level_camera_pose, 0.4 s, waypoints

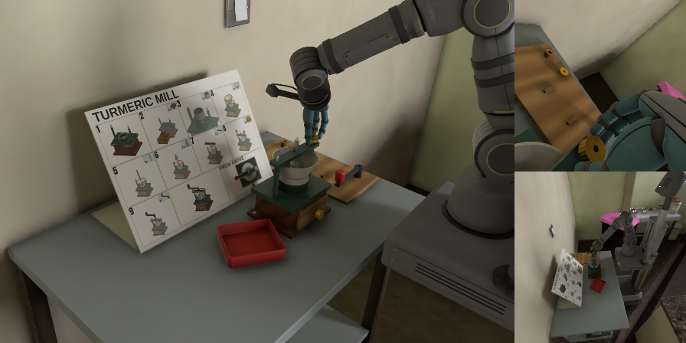R 148 460 962, -1 100 0, 48 1 88, 30, tips 12 18 104, 18 60 105, 3 61 105. Base. Camera 640, 2 50 86, 100 -5 0
R537615490499600500548501588030t500500500i500500500m500500500 B500500500

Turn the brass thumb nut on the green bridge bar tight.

R537615490500600500452500588031i500501500m501501500
